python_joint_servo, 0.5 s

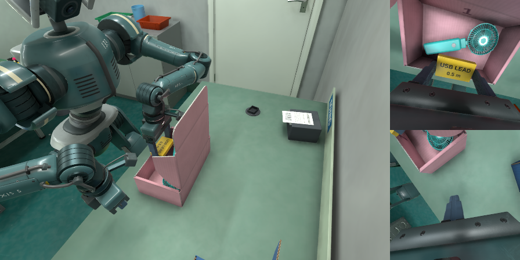R joints 95 75 -99 124 97 -77 -25, 363 -271 155, 0 20 -98, 95 -30 -6, 0. L joints 73 12 -83 111 75 -100 100, 328 -20 121, 0 2 -100, 5 -100 -2, 84. Torso joints 379. Base. Camera 700 -461 676, -35 66 -66, 90 42 -6
right.servo_j([1.662, 1.311, -1.727, 2.156, 1.688, -1.348, -0.438])
right.gripper.move(0.000)
left.servo_j([1.268, 0.209, -1.441, 1.940, 1.317, -1.751, 1.738])
left.gripper.move(0.084)
torso.move(0.379)
base.move(0.000, 0.000, 0.000)

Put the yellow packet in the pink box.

right.servo_j([1.662, 1.312, -1.727, 2.155, 1.689, -1.347, -0.439])
left.servo_j([1.183, 0.047, -1.537, 1.715, 1.188, -1.646, 1.693])
left.gripper.move(0.081)
